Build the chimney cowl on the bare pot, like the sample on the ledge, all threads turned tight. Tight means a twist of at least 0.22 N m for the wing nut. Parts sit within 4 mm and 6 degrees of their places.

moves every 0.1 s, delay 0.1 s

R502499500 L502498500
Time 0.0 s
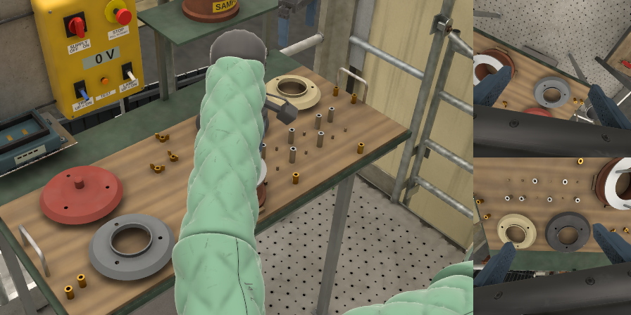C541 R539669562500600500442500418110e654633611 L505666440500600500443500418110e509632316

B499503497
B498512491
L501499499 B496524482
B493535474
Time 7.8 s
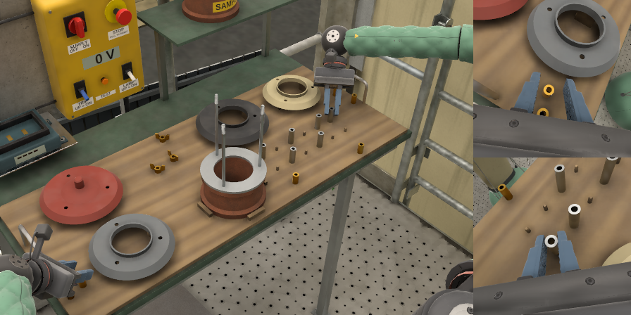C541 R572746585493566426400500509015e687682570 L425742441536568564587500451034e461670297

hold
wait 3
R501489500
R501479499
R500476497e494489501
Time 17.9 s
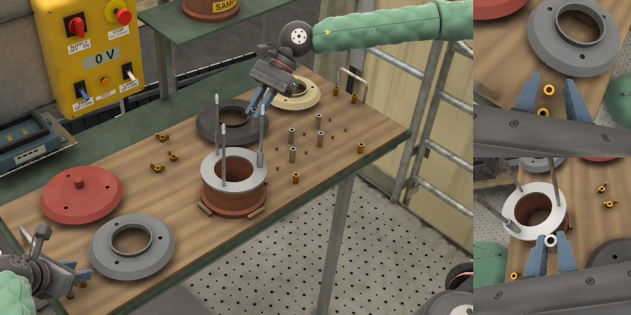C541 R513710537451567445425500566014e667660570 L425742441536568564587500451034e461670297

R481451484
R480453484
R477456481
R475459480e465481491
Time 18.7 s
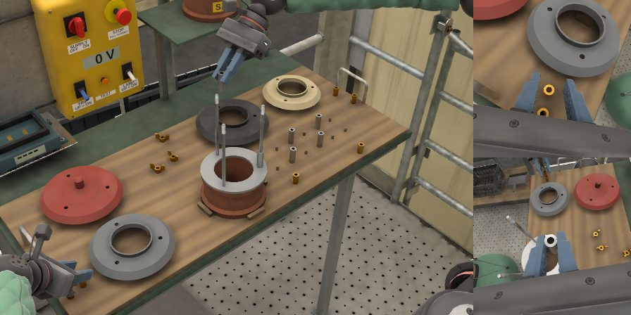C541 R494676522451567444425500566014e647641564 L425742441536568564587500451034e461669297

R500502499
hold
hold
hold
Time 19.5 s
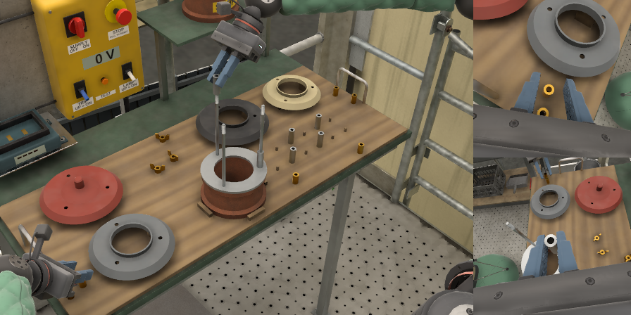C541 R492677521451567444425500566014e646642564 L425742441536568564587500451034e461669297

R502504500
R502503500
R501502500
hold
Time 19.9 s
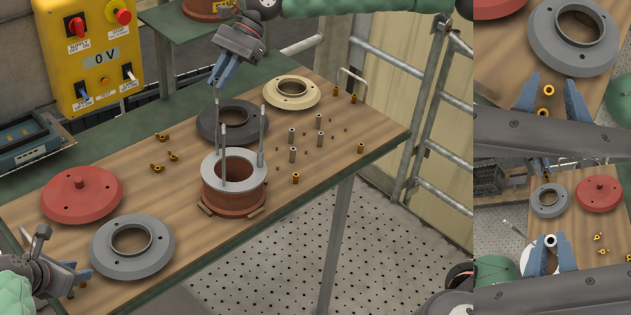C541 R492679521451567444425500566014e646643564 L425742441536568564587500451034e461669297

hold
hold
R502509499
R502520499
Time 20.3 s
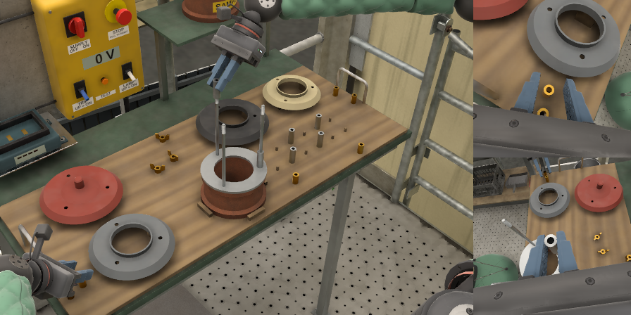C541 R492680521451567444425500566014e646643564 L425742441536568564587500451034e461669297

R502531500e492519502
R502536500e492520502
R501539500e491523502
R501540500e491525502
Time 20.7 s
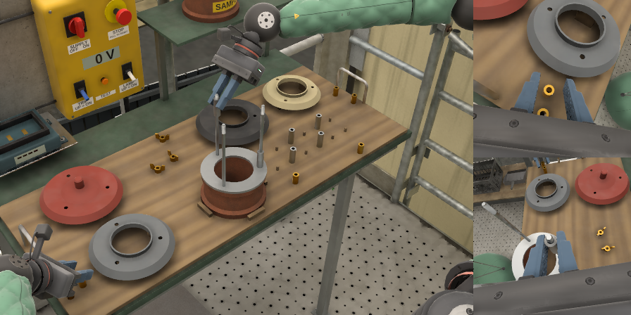C541 R492692521451567444425500566014e645649565 L425742442536568564587500451034e461670297

R502540500e492526502
R502539500e490525501
R501538500e489523500
R501536499
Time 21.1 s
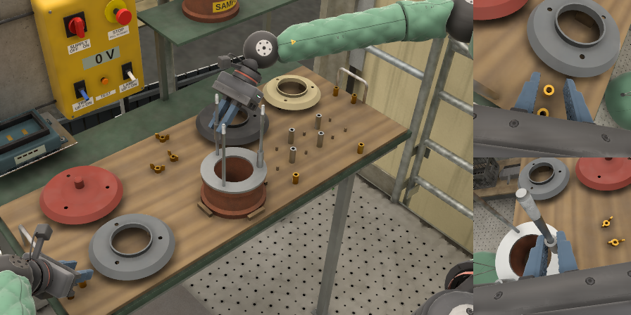C541 R492712521451567444424500565014e644658566 L425742441536568564587500451034e461669297

R501527500
R502517500500500500516
R502506500
hold
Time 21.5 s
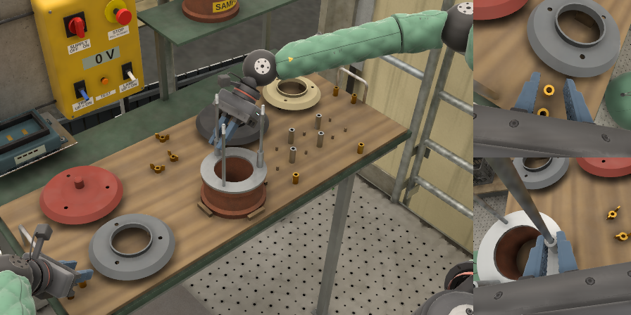C541 R492723521452567444424500565016e643664567 L425742441536568564587500451034e461670297

hold
hold
hold
R508496508
R517493518
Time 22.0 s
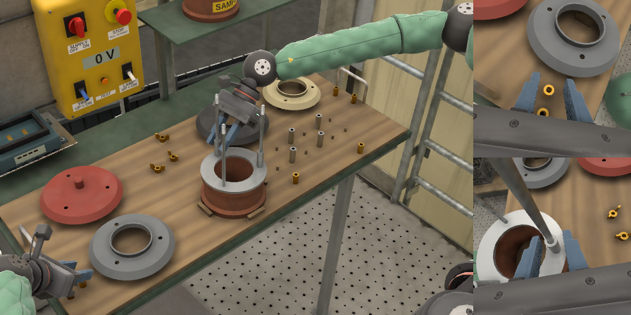C541 R492723521452567444424500566030e643664567 L425742441536568564587500451034e461670297

R527492526500506500500
R535494530500512500503e538492506
R541499529500515501500e544488505
R543504526500515500500e545489503
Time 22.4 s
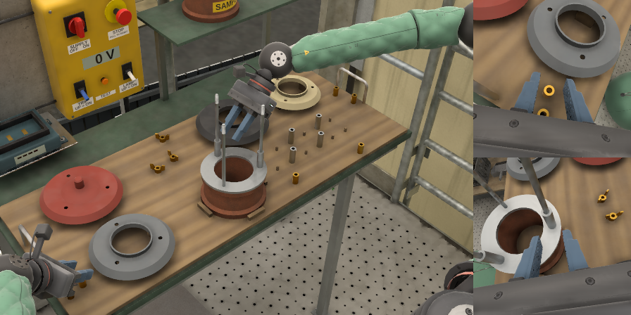C541 R502721531447567448431500572030e657662569 L425742442536568564587500451034e461670297

R545508524500516500500
R545509522500517500500
R546512521500517500500
R546513520500516500500
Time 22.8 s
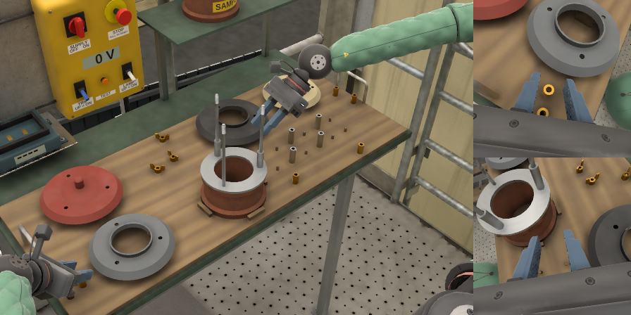C541 R521725542435567463450500587033e679656570 L425742441536568564587500451034e461670297

R546513520500516500500e534480493
R547513520500517499500e532476491
R547513519500517499500e535491492
R547515518500517500500e541511493
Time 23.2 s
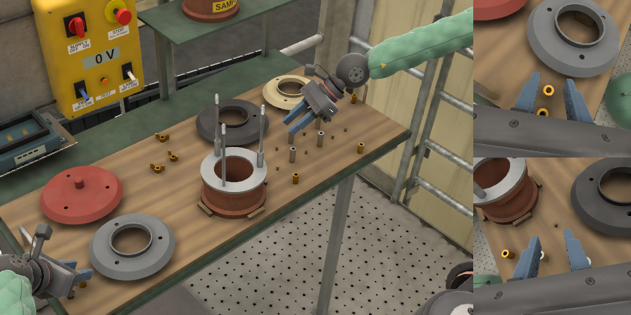C541 R540730550428567480473500596033e698647566 L425742441536568564587500451034e461670297

R542514517500515500500e542526494
R534513514500512500500e536534495
R522511510500509499500e522531498
R510508504e507518500 Le496499506
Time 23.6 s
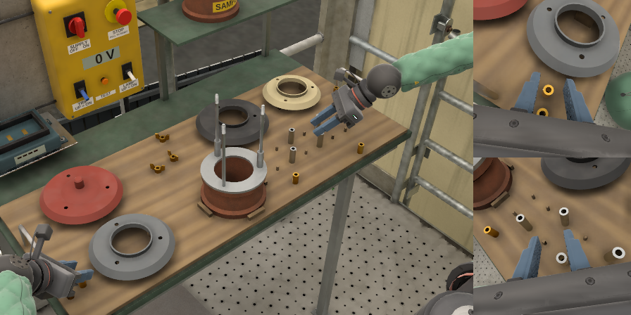C541 R558737558425567496494500600033e717656563 L426742441536568564587500451034e461670297

R503505501
hold
hold
R502499499
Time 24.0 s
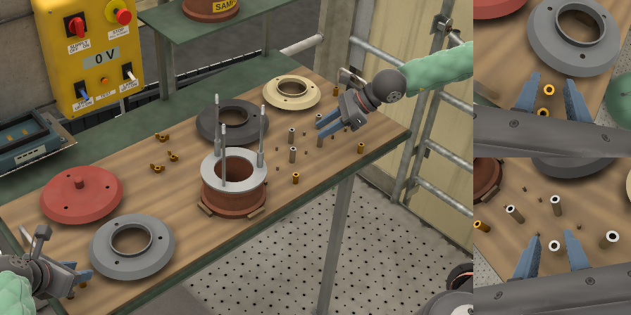C541 R560739559426567498498500600033e720660562 L425742441536568564587500451034e461670297

R502500499500501501500
R502507500
R501513500
R501514500
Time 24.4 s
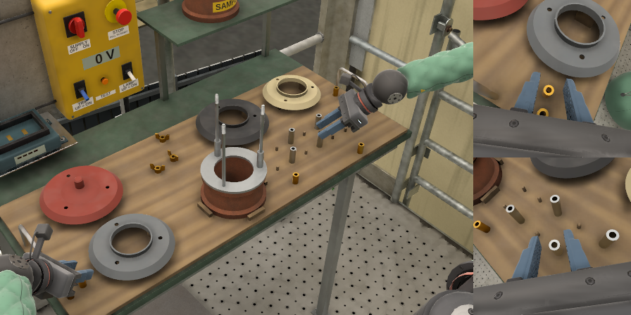C541 R560740559425567499499500600033e721661562 L425742441536568564587500451034e461670297

R501511500
hold
hold
R501498499
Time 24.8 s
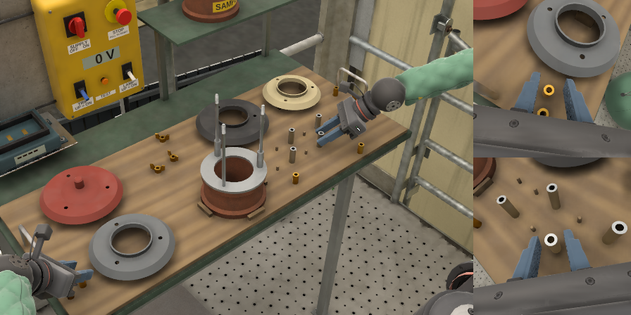C541 R560746559426567499499500600033e720664563 L425742441536568564587500451034e461670297

R501499499501500500466
hold
hold
hold
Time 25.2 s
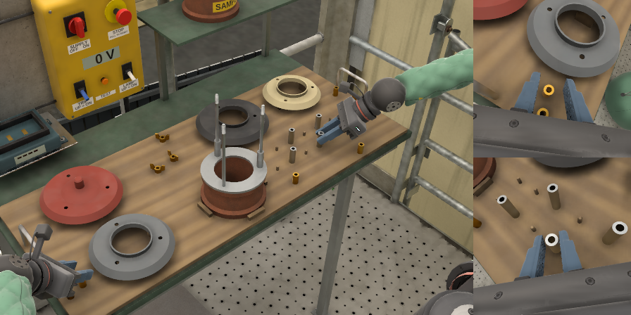C541 R560746559426567499499499600015e720664563 L425742441536568564587500451034e461670297

hold
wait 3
R501487500e495491501
R501474500500501500500e498487499
R497462497500506500500e498488500
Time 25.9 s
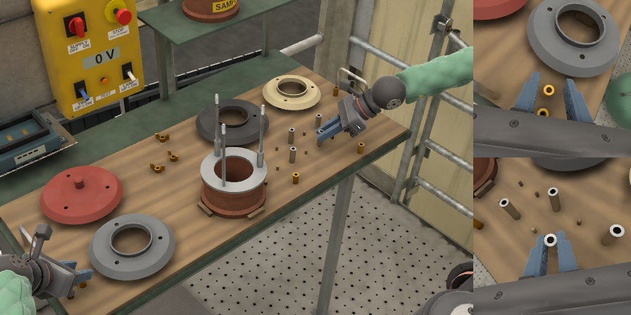C541 R560742559425567500499499600015e720663563 L425742442536568564587500451034e461670297

R492457494500511499500e493491502
R484453490500514499500e481488505
R479458486499516499500e470489507
R474458483500516499500e461486509
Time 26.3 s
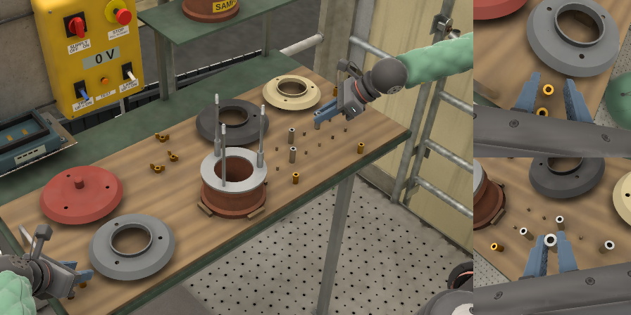C541 R555725556427568512516500599015e718658563 L425742441536568564587500451034e461670297

R472461481500516499500e455483510
R471464480500516499500e448481509
R471466478500516500500e445480507 L502498500
R470467476500516500500e441479505
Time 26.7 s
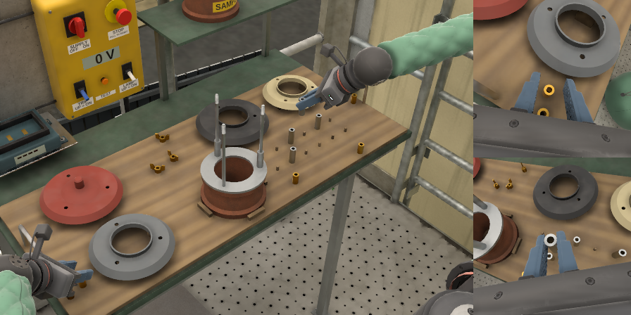C541 R542709548434569528539499592015e702650566 L425742441536568564587500451034e461670297

R470469476500515500500e438477501
R469470475500515500500e436476498
R469471472500516500500e432476494
R470473471500516500500e432477490
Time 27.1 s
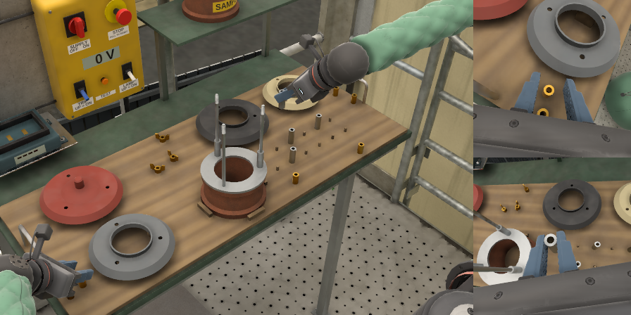C541 R529696537442569543559500581015e677640567 L425742442536568564587500451034e461670297

R470474469500516500500e431477486
R471475469501515501500e434478483
R472477466501515501500e434479479
R474478465501516501500e435481475
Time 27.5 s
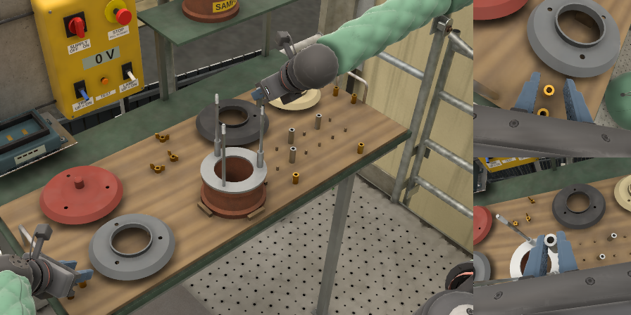C541 R515686524453569555576499565015e650629561 L425742442536568564587500451034e461670297

R473479463501516501500e433483471
R475482462501515500500e435486468
R477484461501515500500e438488466
R481488464501514501500e446493468
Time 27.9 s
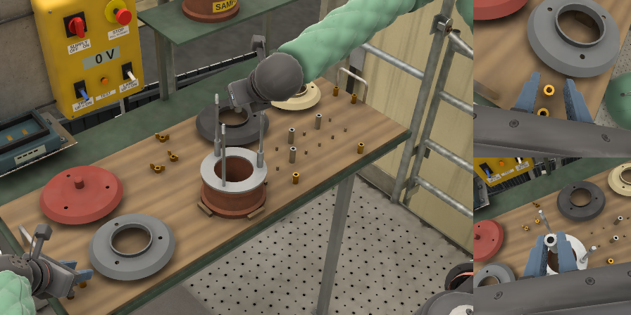C541 R505679510465568565588499548015e624620549 L425742441536568564587500451034e461670297

R486492470501511501500e456496472
R493498481501507501500
R498503491
hold
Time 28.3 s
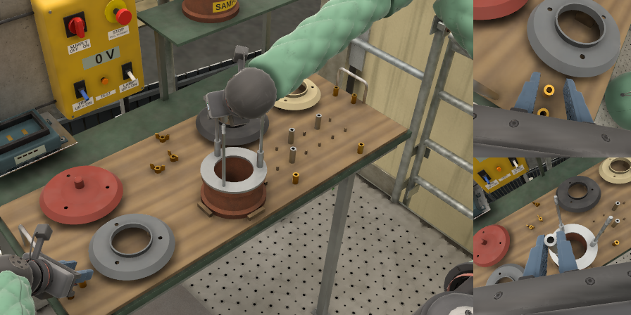C541 R498676497476567571594499533015e607616538 L425742442536568564587500451034e461669297

hold
hold
hold
R501500499
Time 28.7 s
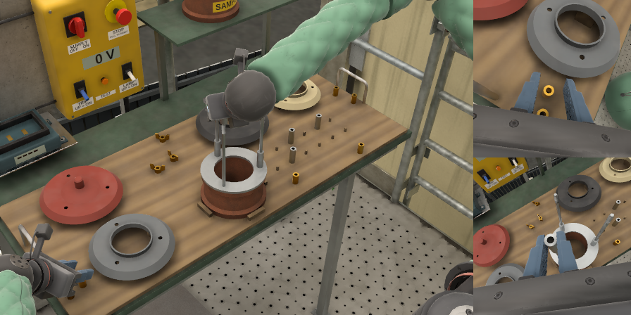C541 R498677496476567571595500532015e606617538 L425742442536568564587500451034e461669297

R501501500
R501503501500500499500
R502504501
R502504500
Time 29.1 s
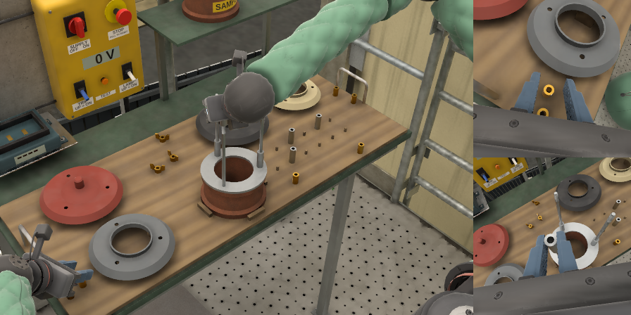C541 R497678497477567571595499532015e606617538 L425742441536568564587500451034e461670297

R502504499
hold
hold
R501498500
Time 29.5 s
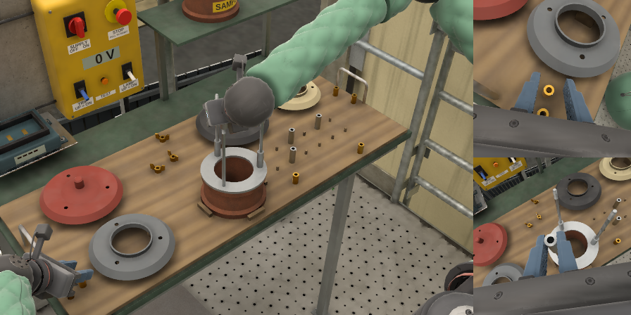C541 R497680497477567571595499532015e605618538 L425742442536568564587500451034e461670297

hold
R501500500
R502508500
R502518500
R501529500
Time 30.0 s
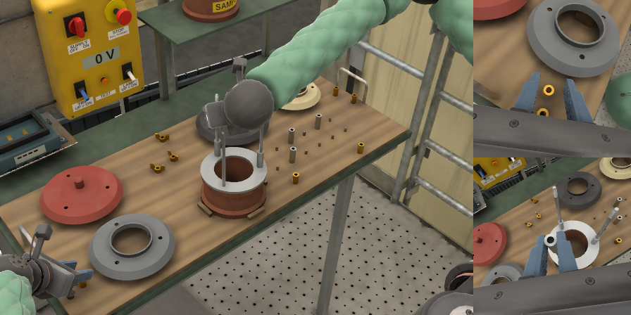C541 R497683497477567571595499532015e605619538 L425742441536568564587500451034e461669297

R501537500
R501552500498500499500e485530503
R501544501e487526502
R502539500e487525501
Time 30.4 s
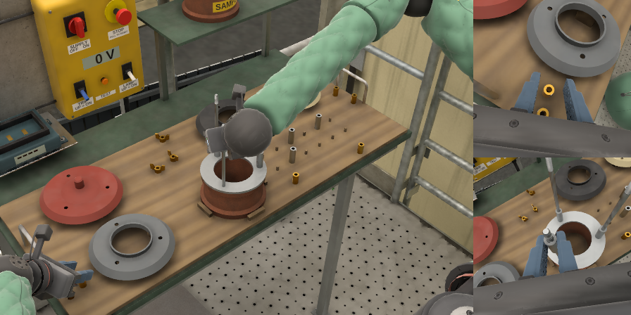C541 R497697496476566571595499532015e601627539 L425742441536568564587500451034e461670297

R502539500e487526501
R502539500
R502536500
R502529500
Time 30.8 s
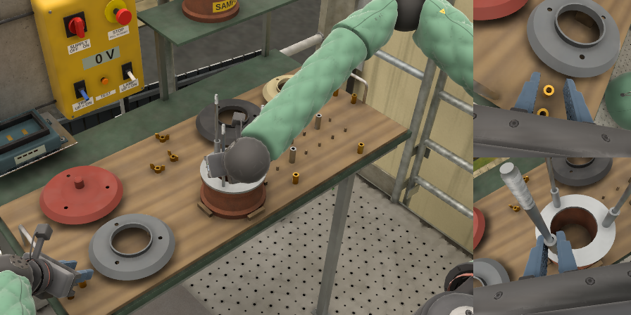C541 R497716497477567571595499532014e597636540 L425742442536568564587500451034e461670297

R502517500500500500517
R502507500
hold
hold
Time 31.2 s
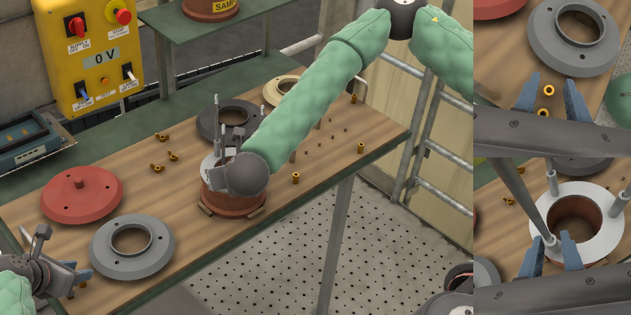C541 R497723497476567571595499532031e596642540 L425742442536568564587500451034e461670297

hold
hold
R502498498
R505495488
R510492477e489499491
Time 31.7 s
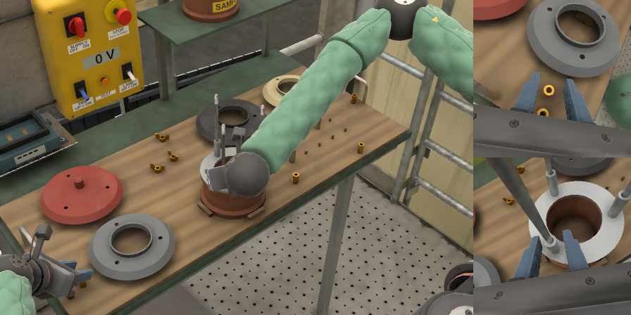C541 R498723496476567571595499532031e595642540 L425742442536568564587500451034e461670297

R517492473498502499500e491499493
R526492475495504498500e496488493
R538494488492506498500e510483502
R548497503491507498500e526490516
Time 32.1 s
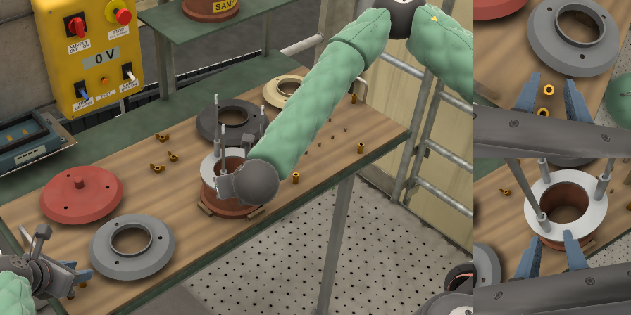C541 R503721488478568570595499531031e594638538 L425742441536568564587500451034e461670297

R551500519490508498500e539503528
R548502530490508498540e547510533
R542503537490508498540e551513533
R538504542489508498540e554515531
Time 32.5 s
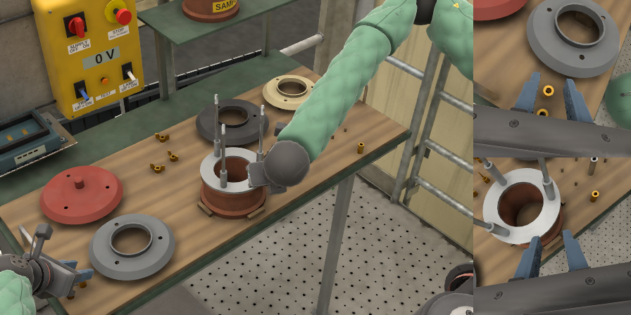C541 R524721492488579561598500520031e610636548 L426742442536568564587500451034e461670297

R531504546490508498540e554515528
R524505548490508499540e550516523
R518506552490508499539
R511505553490508500500
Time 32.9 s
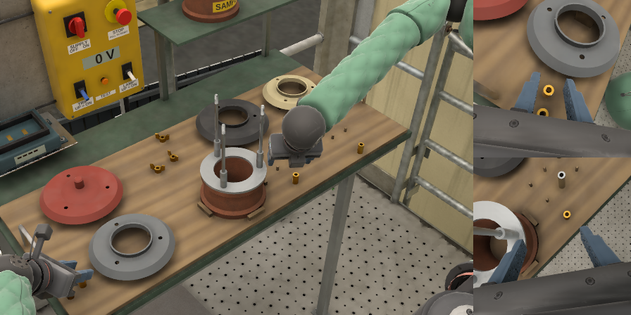C541 R536723509495586551599500510077e634641561 L425742441535568564587500451034e461670297

R504506553490508500500
R498506553491508500500
R491507550491508501500e511516505
R485507550491508501500e502515503
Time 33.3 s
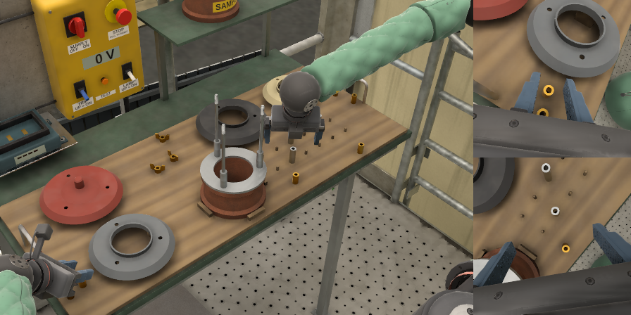C541 R539726531501593537600500498110e650648566 L426742442535568564587500451034e461670297

R479507548491508501500e491517501
R474507546491508502500e484519500
R469508543491508503500e476519498
R465509539491508503500
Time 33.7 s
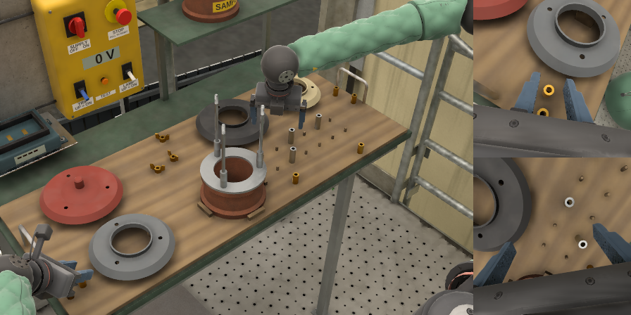C541 R530730555504598521599499484110e651654567 L425742441536568564587500451034e461670297

R460509534491508503500
R458510531492508503500
R459510525493508503500
R462511520494507503500
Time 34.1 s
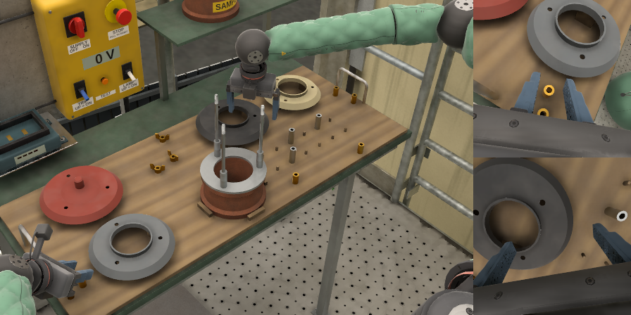C541 R513735571503600507596500473110e638662565 L425742442536568564587500451034e461670297

R475511511496504502500
R488509504498502502500
R497505500500501501500
hold
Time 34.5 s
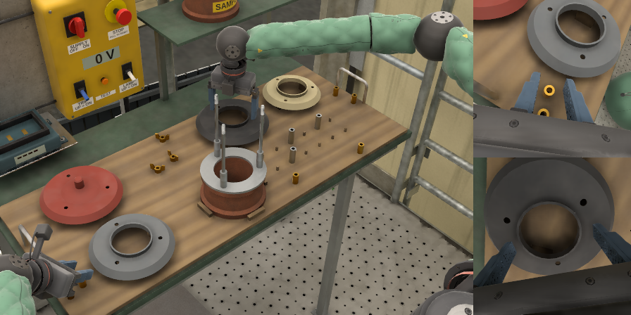C541 R502740577500600500594500466110e628668562 L425742442536568564587500451034e461670297

hold
hold
R500503500
R499506500500499500500
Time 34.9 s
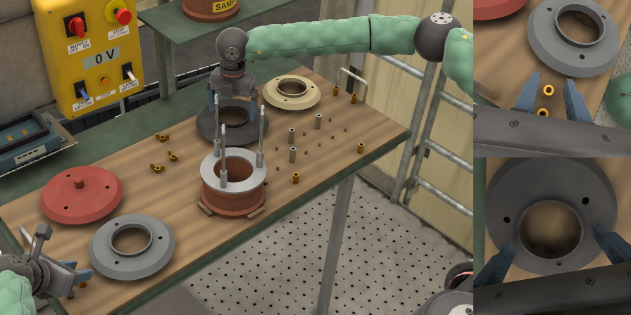C541 R501740577500600500594500465110e627669562 L425742441536568564587500451034e461670297

R500507499
R501505499
R502502500
hold
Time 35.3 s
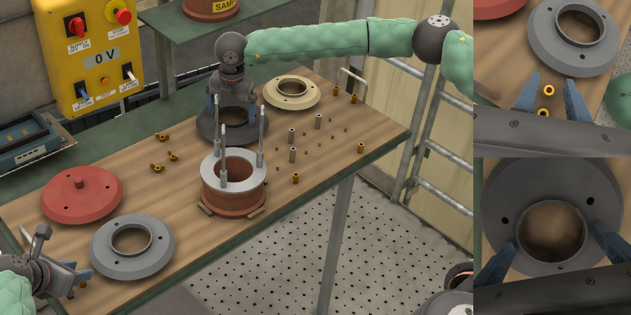C541 R501743577500600500594500466110e626670562 L425742442536568564587500451034e461670297

R501499500500500501460
R501499500500500501460
R501499500500500500460
R501498500500500500460
